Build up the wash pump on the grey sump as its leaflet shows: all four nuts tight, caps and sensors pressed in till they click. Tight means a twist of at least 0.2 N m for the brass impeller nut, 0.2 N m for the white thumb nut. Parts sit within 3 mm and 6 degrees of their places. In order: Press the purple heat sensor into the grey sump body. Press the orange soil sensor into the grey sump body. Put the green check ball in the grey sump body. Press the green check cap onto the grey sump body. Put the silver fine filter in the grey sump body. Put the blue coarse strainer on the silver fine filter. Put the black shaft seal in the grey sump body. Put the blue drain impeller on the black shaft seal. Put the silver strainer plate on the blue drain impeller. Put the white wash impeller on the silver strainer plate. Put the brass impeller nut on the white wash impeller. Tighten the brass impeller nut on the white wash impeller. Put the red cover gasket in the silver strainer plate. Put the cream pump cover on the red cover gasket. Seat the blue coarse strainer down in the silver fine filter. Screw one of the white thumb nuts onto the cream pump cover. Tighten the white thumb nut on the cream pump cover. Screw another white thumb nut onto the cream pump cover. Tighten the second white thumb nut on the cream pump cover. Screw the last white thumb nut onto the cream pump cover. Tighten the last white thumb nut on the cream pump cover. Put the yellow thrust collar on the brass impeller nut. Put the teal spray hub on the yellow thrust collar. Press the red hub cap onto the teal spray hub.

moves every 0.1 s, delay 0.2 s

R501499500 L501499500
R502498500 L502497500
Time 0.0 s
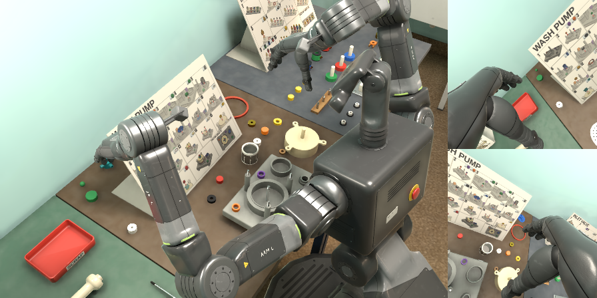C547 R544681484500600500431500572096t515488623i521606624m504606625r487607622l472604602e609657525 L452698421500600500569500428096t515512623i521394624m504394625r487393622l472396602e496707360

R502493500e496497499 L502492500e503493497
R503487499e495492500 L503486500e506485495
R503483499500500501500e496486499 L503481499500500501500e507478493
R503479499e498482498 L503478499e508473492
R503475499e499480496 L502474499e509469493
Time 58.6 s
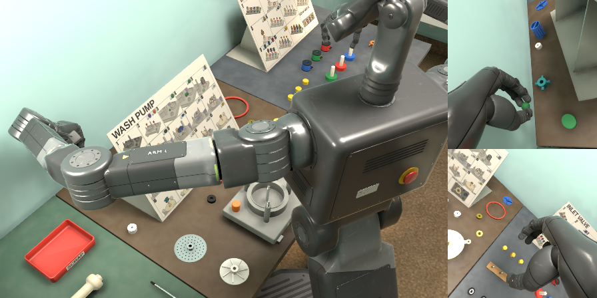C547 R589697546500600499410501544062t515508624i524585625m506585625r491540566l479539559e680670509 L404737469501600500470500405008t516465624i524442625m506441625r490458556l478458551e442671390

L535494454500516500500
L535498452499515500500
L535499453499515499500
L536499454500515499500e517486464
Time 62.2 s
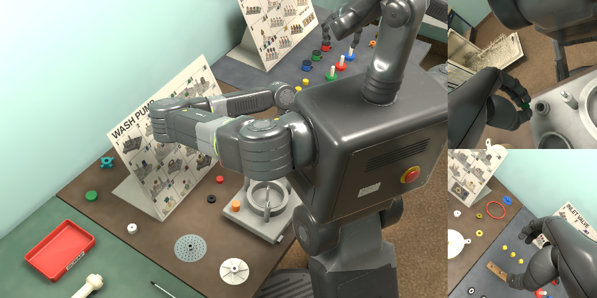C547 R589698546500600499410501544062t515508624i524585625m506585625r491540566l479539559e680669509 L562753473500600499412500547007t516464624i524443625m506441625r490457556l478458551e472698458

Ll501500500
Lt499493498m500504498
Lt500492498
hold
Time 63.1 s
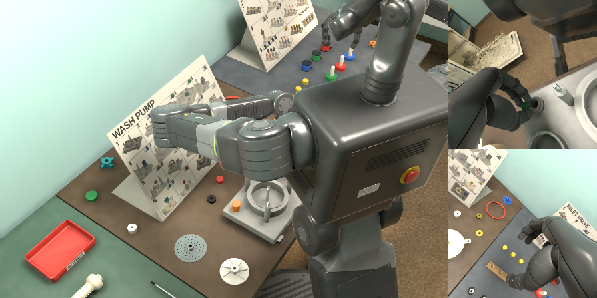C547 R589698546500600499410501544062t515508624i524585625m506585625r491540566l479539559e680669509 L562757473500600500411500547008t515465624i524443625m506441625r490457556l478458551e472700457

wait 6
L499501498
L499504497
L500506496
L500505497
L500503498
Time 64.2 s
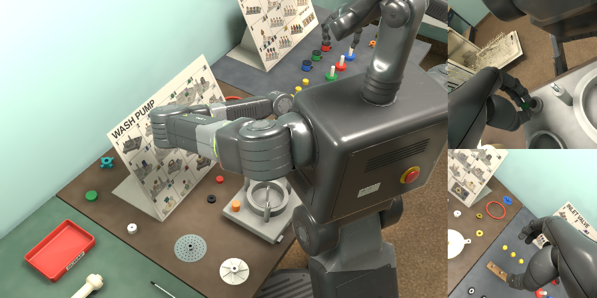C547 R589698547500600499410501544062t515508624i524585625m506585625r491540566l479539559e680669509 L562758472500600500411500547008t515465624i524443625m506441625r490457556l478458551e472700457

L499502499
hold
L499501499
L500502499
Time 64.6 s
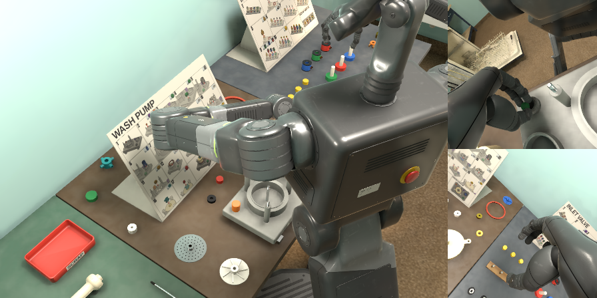C547 R589698546500600499410501544062t515508624i524585625m506585625r491540566l479539559e680669509 L562760472500600500411500547008t515465624i524443625m506441625r490457556l478458551e472701456

L500502499
hold
Lt500491497i499503499m500505498
Lt500490497i499504499m500506498
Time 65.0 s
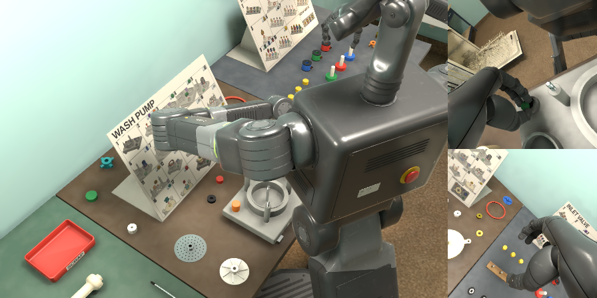C547 R589698546500600499410501544062t515508624i524585625m506585625r491540566l479539559e680669509 L562761472500600500411500546008t516465624i524443625m506441625r490457556l478458551e472701456

Lt500489497
hold
L500499498
L500498496i498505498
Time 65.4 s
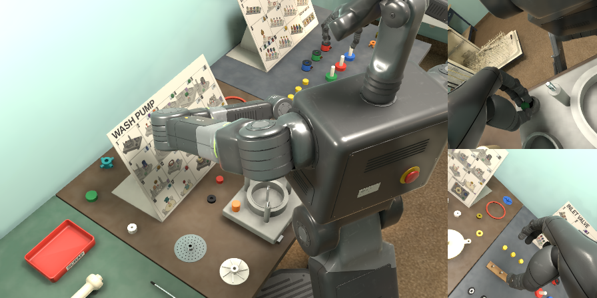C547 R589698546500600499410500544062t515508624i524585625m506585625r491540566l479539559e680669509 L562761472500600500411500546007t516464624i524443625m506441625r490457556l478458551e472701456

L500498495
L500499495t500493498i499503499m500505498
L500501496
L500502497
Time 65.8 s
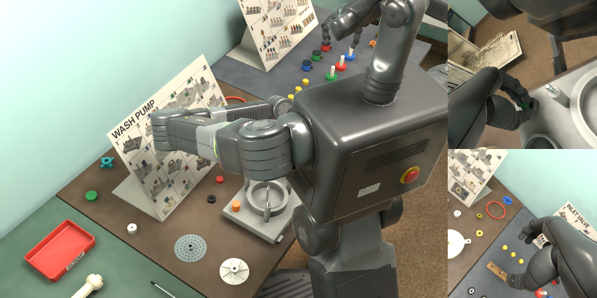C547 R589698547500600499410501544062t515508624i524585625m506585625r491540566l479539559e680669509 L562760471500600500411500546007t515464624i523443625m506441626r490457556l478458551e472701456

hold
Lt500491497
Lt500490497i499504499m500506498
Lt500489496
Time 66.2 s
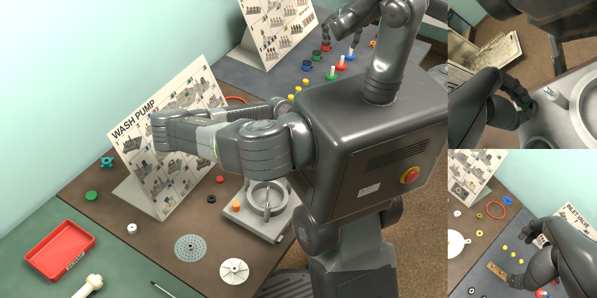C547 R589698546500600499410501544062t515508624i524585625m506585625r491540566l479539559e680669509 L562761471501600500411501546008t515465624i524443625m506441625r490457556l478458551e472702456

Lt500492497i499503499m500505498
L499500499t500497499i500501499m500501499
L499498499t500501500i500499500m500499500
L499493499t500501500i500498500m500498500
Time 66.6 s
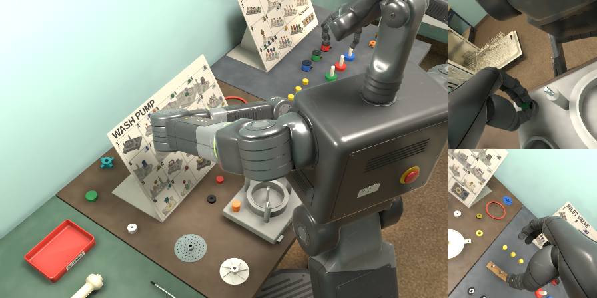C547 R589698546500600499410500544062t515508624i524585625m506585625r491540566l479539559e680669509 L562761471501600500411501546008t515465624i523443625m506441625r490457556l478458551e472702456

L499486499t500502500i500498500m500498500
L500477499t500502500i500497500m500498500
L500472499t500505500i500494500m500495500r500501501l500501501
L500479498t500505500i500494500r500500503l500500503
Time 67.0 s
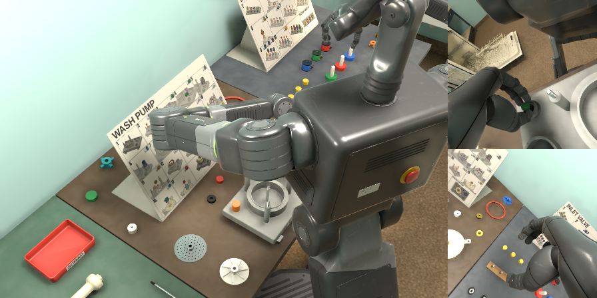C547 R589698546500600499410501544062t515508624i524585625m506585625r491540566l479539559e680669509 L562756471500600500411500546013t515467624i524441625m506438625r490457556l478458551e471699457

L499491499i500495500r500501504l500501504
Ll501503504
Lm501499500r500503504l501502505
L499497499t500503500i500498500m501497500r500502504
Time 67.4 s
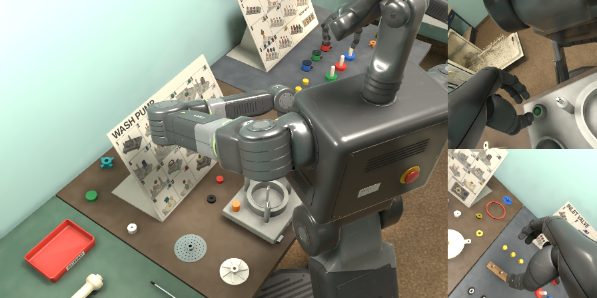C547 R589698546500600499410501544062t515508624i524585625m506585625r491540566l479539559e680669509 L562750471500600500411500546023t515472624i524434625m506434625r490458560l478460555e470697458

L496485498t500508500i500492500m500492500
L491472498500498500500t500513500i500487500m500487500r500500502l500500502
L476467498500494500500t500512500i500488500m500489500r500500502
L461469498500491500500e465476473
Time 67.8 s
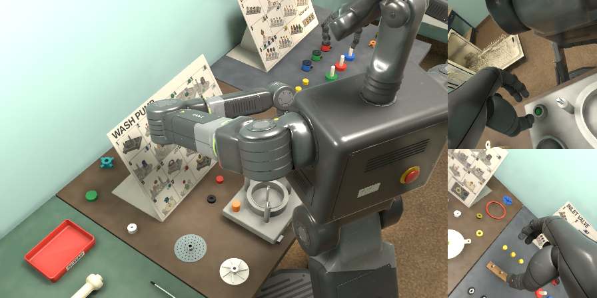C547 R589698547500600499410501544062t515508624i524585625m506585625r491540566l479539559e680669509 L561745470500600500411500546038t515479624i524426625m506426625r490460564l479461559e468694457

L449473497500489500500t500503500i500498500e460475461
L447475496500488500500
L447477496500488500500
L448477497500488500500
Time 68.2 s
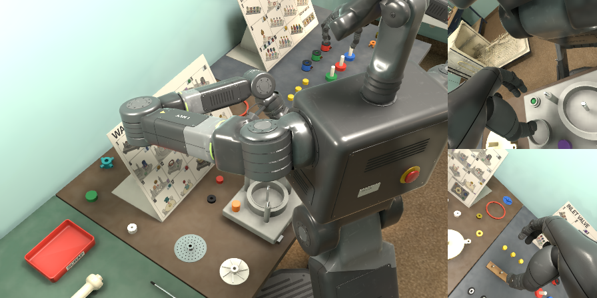C547 R589698546500600499410501544062t515508624i524585625m506585625r491540566l479539559e680669509 L543734470501600500405501532052t515487624i524420625m506420625r490460566l479461560e453685443

L448478497499488501500
L447478497499488501500
L447478497500488500500
L447478497500488500500
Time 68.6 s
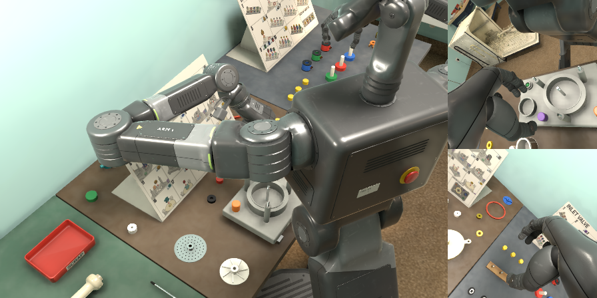C547 R589698546500600499410500544062t515508624i524585625m506585625r491540566l479539559e680669509 L521725469500600500401500516052t515487624i524420625m506420625r490460566l479461560e444678421

L446477498500488501500e494482456
L447477498499488501500e497481462
L448477498499488500500
L448478497500488500500
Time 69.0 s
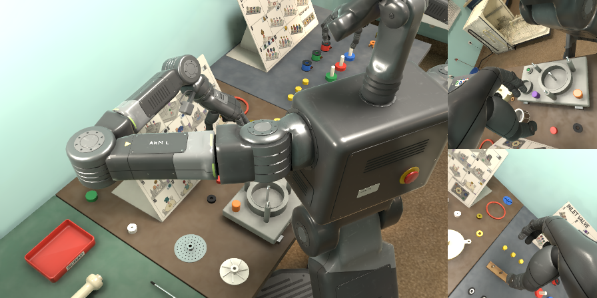C547 R589697546500600499410500544062t515508624i524585625m506585625r491540566l479539559e680669509 L499716468500600500400500499052t515487624i524420625m506420625r490460566l479461560e441670402

L448478497500489501500
L448477498500488501500
L448477498500488500500
L448478498499488500500
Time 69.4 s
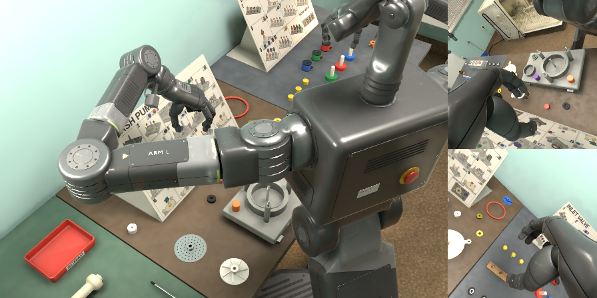C547 R589697546500600499410500544062t515508624i524585625m506585625r491540566l479539559e680670509 L478706467501600501402501482052t515487624i524420625m506420625r490460566l479461560e442667391

L448478498499488501500
L448477498500488501500
L449478498500489501500
L448477498500488501500
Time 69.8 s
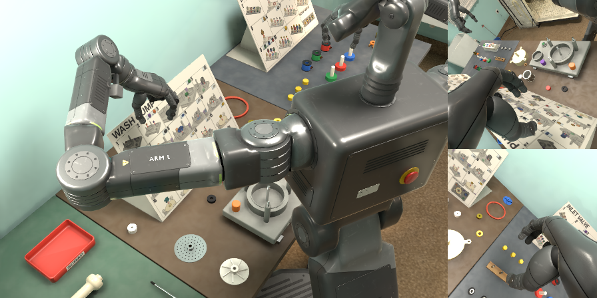C547 R589697546500600499410501544062t515508624i524585625m506585625r491540566l479539559e680670509 L457698466501600501406501465052t515487624i524420625m506420625r490460566l479461560e442665387

L449477498499488501500
L449478498499488500500
L448478498500488501500e498493518
L448480499500488501500e498491521
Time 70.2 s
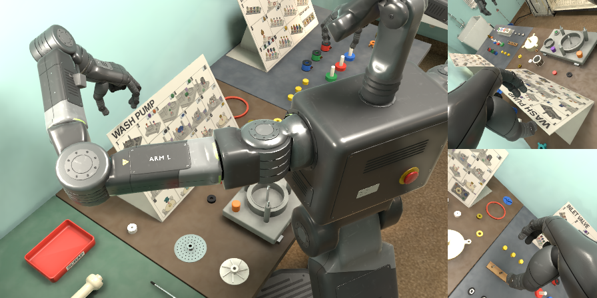C547 R589697546500600499410501544062t515508624i524585625m506585625r491540566l479539559e680670509 L435689465501600500414501450052t515487624i524420625m506420625r490460566l479461560e442664390

L449488499500488501500e498491522
L450501499499488501500
L462522499499489501500
L478542500499489501500
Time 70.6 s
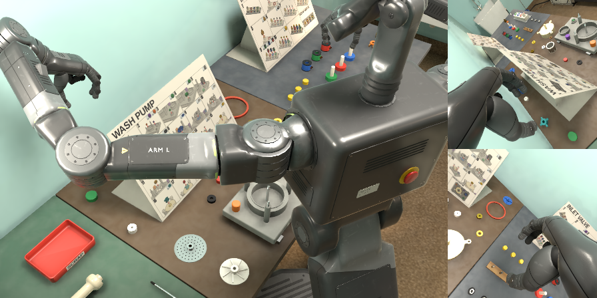C547 R589698546500600499410501544062t515508624i524585625m506585625r491540566l479539559e680669509 L414684464501600501423502436052t515487624i524420625m506420625r490460566l479461560e441661399

L491554499499492502500
L498555499500495502500
L501555500
L501556500
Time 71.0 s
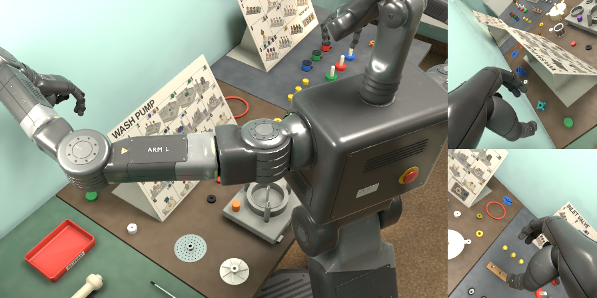C547 R589697546500600499410501544062t515508624i524585625m506585625r491540566l479539559e680669509 L407704464500600500431500427052t515487624i524420625m506420625r490460566l479461560e441666396

L501556501
L501556500
L501555500e501512505
L501556500
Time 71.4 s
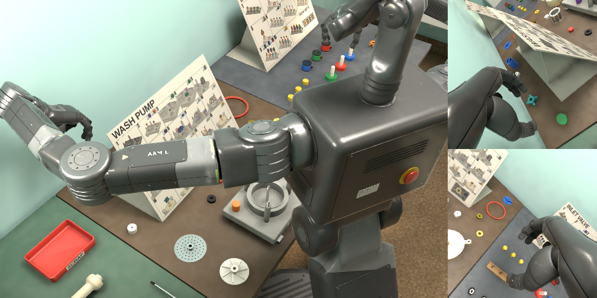C547 R589697546500600499410501544062t515508624i524585625m506585625r491540566l479539559e680669509 L407727464500600500432500427052t515487624i524420625m506420625r490460566l479461560e441672395

L501553500
L502553500
L501547500
L501541500
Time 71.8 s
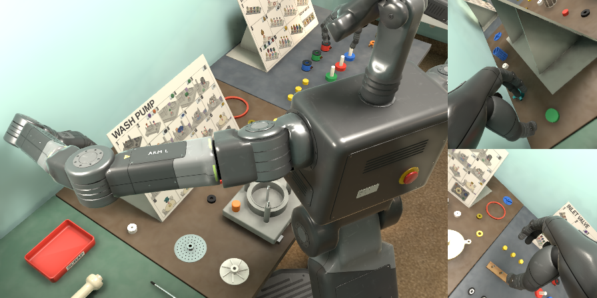C547 R589697546500600499410501544062t515508624i524585625m506585625r491540566l479539559e680670509 L408750464500600500432500427052t515487624i524420625m506420625r490460566l479461560e442679400

L501531500
L501523500
L501512499
L501504499
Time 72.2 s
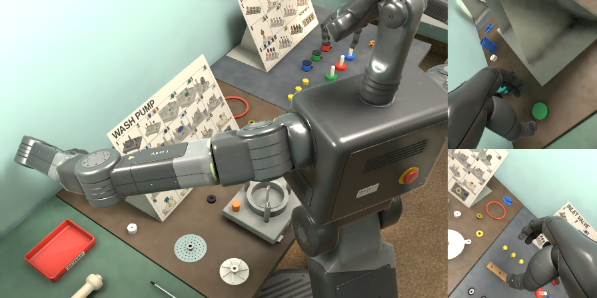C547 R589697546500600499410501544062t515508624i524585625m506585625r491540566l479539559e680670509 L408764464500600500432500427052t515487624i524420625m506420625r490460566l479461560e444687406

hold
hold
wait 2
L502498501
hold
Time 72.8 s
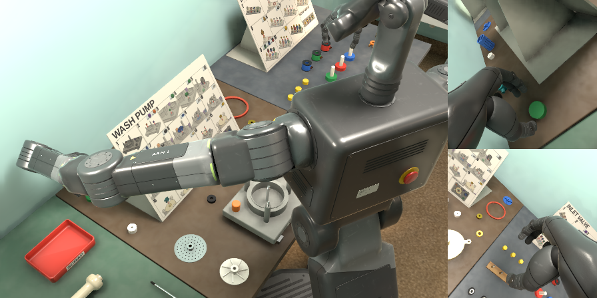C547 R589697546500600499410501544062t515508624i524585625m506585625r491540566l479539559e680670509 L408766464500600500432500427052t515487624i524420625m506420625r490460566l479461560e444688406

hold
hold
L500509497t500498500m500501500
L499519494t500490499i500504500m500504499r500499499l500500499
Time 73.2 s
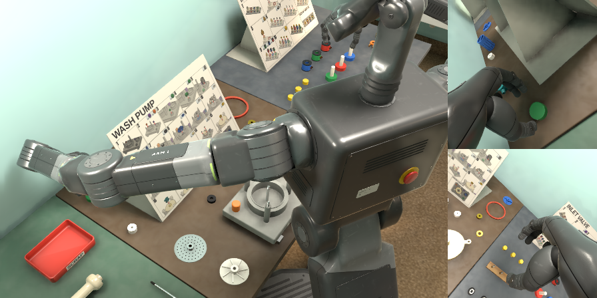C547 R589697546500600499410501544062t515508624i524585625m506585625r491540566l479539559e680670509 L408765464500600500432500427052t515487624i524420625m506420625r490460566l479461560e444687406

L500521495t500497500i500502500m500502500r500499500l501500500
L500516498t500493499i500504500m500504499l500500499
L501508500t500503500i500501500m500501500r500500501l501500500
hold
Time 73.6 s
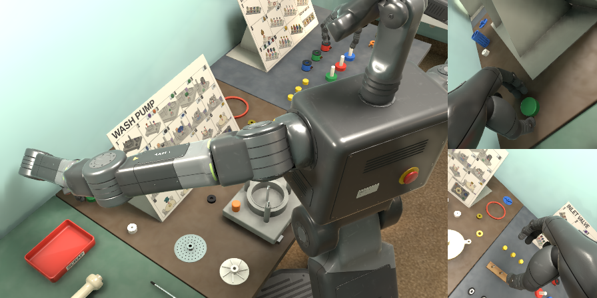C547 R589697546500600499410501544062t515508624i524585625m506585625r491540566l479539559e680670509 L407773463500600500432500427043t515481624i524423625m506423625r490459565l479461559e446692410

hold
Lt500498500i500502500m500502500
Lt500496500i500505500m500504500
Lm500504500
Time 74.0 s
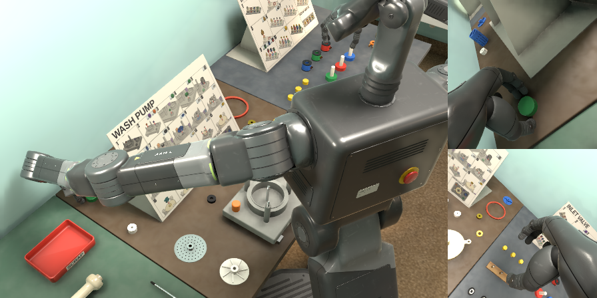C547 R589697546500600499410501544062t515508624i524585625m506585625r491540566l479539559e680670509 L408774463500600500432500427044t515483624i524424625m506424625r490460566l479461559e446693410

Lt500497500i500504500m500504500
Lt500497500i500504500m500504500
Li500504500m500504500
Lt500497500i500504500m500504500
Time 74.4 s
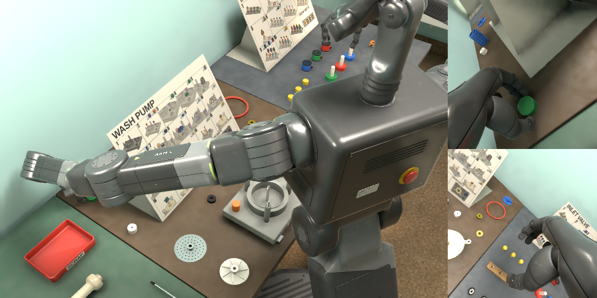C547 R589697546500600499410501544062t515508624i524585625m506585625r491540566l479539559e680670509 L408774463500600500432500427034t515478624i524430625m506429625r490460566l479461559e446693410

Lt500497500i500504500m500504500
Lt500501500i500499500m500504500
Li500499500m500504500
Lt500495499i500503499m500501499
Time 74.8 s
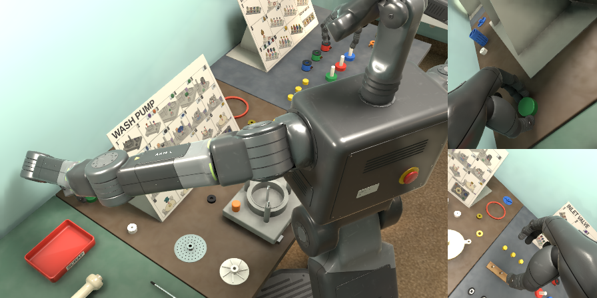C547 R589697546500600499410501544062t515508624i524585625m506585625r491540566l479539559e680670509 L408774463500600500432500427030t515478624i524432626m506434625r490460566l479461559e446693410

L501497500t501483497i499509498m500504498r500500498l500500498
L501494500t501482496i499509498m500505498r500500497
L500490500t502482496i499510498m500507498l500500497e497491496
L501487499t502482495i498511497m499509497r500500497
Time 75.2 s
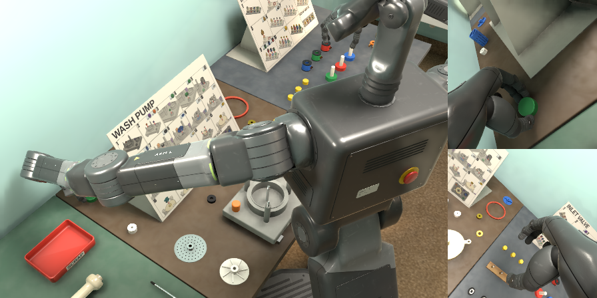C547 R589697546500600499410501544062t515508624i524585625m506585625r491540566l479539559e680670509 L408773463500600500432500427027t515475624i524433625m506434625r490460564l479461558e446692410

L501484500t502480495i498512497m499510497r500500497l501500498
L501484499i498513497r500500497l501499498
L501489500t502479494r500500497l500499498
Lt503478493m500509496l500500498
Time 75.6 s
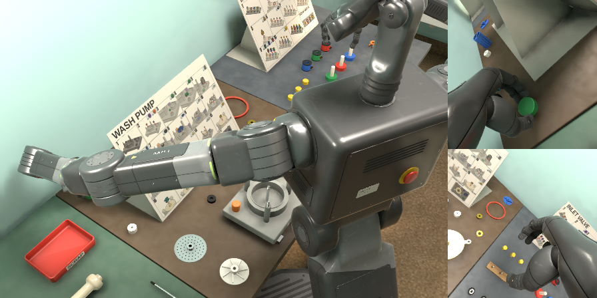C547 R589697546500600499410501544062t515508624i524585625m506585625r491540566l479539559e680669509 L407768463500600500432500427026t515475624i524433625m506436625r490460561l479460555e444688407

Lt503477493r500499497l500500498
Li498513496m500510496l500499498
L501497500t502476493i498514496
L501484500r499499499l500499499
